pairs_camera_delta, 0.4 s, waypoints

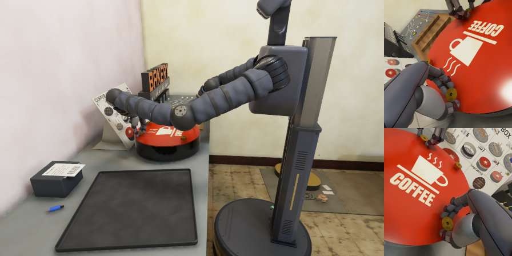R -15 -27 1157, -2 93 36, -99 -7 12, 21, tips 11 28 124, 24 60 125, 7 68 126, -10 43 56, -22 42 51. L -246 23 1032, 1 92 39, -40 36 -84, 21, tips 19 -27 124, 23 -66 125, 6 -60 124, -10 -43 56, -22 -42 51. Base. Camera 504, 0 -93 -37

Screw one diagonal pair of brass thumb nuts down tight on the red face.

R: position x=+0 y=+0 z=+3 rotation rx=+0.7 ry=+0.4 rz=+0.0 grip=+6 thumb thumb_x=+1 thumb_y=-2 thumb_z=-1 index index_x=+0 index_y=+3 index_z=-1 middle middle_x=+0 middle_y=+3 middle_z=-1 ring ring_x=+0 ring_y=+0 ring_z=+0 little little_x=+1 little_y=-1 little_z=+1 | L: position x=+1 y=+0 z=-1 rotation rx=-0.3 ry=+0.0 rz=+0.0 grip=+6 thumb thumb_x=-1 thumb_y=+2 thumb_z=+0 index index_x=+0 index_y=-2 index_z=+0 middle middle_x=+0 middle_y=-4 middle_z=+0 ring ring_x=+0 ring_y=+0 ring_z=+0 little little_x=+1 little_y=+1 little_z=+0 | base forward=+0 left=+0 turn_left=+0.0
